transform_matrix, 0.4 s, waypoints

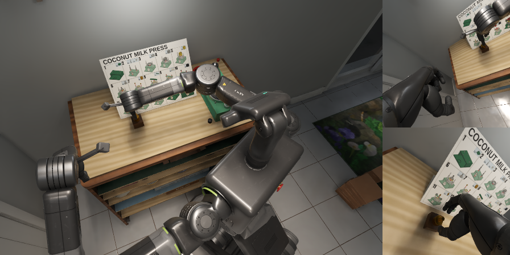R 585 49 109, -1 0 -100, 83 -56 -1, 41, tips 15 19 124, 24 75 126, 7 75 125, -10 40 66, -21 39 60. L 374 370 320, -1 0 -100, -98 18 1, 21, tips 17 -22 107, 17 -72 108, 6 -43 74, -10 -40 66, -22 -39 60. Base. Camera -56 354 977, 37 -41 -83, -73 -69 1
right matrix: 0.557 0.830 -0.005 0.585 0.830 -0.557 0.002 0.049 -0.001 -0.005 -1.000 0.109; gripper: 0.041; thumb: 0.015 0.019 0.124; index: 0.024 0.075 0.126; middle: 0.007 0.075 0.125; ring: -0.010 0.040 0.066; little: -0.021 0.039 0.060
left matrix: -0.183 -0.983 -0.006 0.374 -0.983 0.183 0.000 0.370 0.001 0.006 -1.000 0.320; gripper: 0.021; thumb: 0.017 -0.022 0.107; index: 0.017 -0.072 0.108; middle: 0.006 -0.043 0.074; ring: -0.010 -0.040 0.066; little: -0.022 -0.039 0.060
base: 0.000 0.000 0.000

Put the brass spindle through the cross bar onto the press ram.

right matrix: 0.557 0.831 0.002 0.584 0.831 -0.557 -0.002 0.049 0.000 0.002 -1.000 0.070; thumb: 0.015 0.020 0.124; index: 0.024 0.074 0.126; middle: 0.007 0.073 0.125; ring: -0.010 0.040 0.065
left little: -0.021 -0.039 0.060
